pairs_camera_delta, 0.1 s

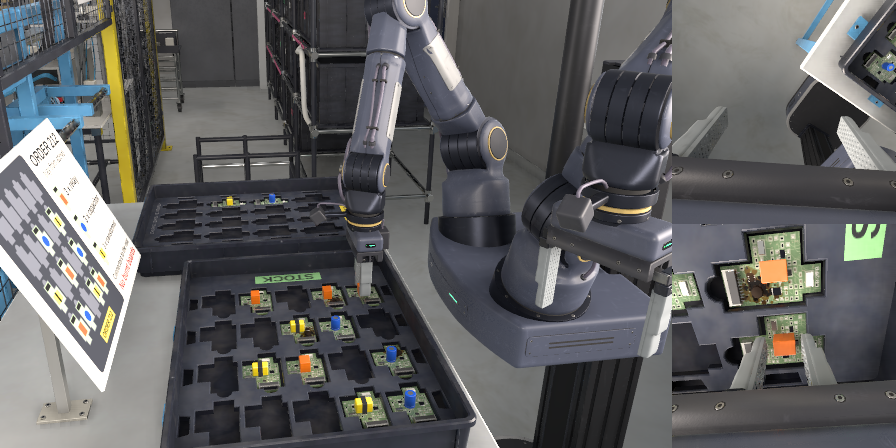R 51 115 1204, -1 92 39, -16 -39 91, 34. L 274 100 670, -1 92 39, -61 -31 73, 110. Base. Camera 624, 1 -92 -39

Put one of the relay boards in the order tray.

R: position x=+0 y=+0 z=+0 rotation rx=+0.0 ry=+0.1 rz=-0.1 grip=-19 | L: position x=+0 y=+0 z=+0
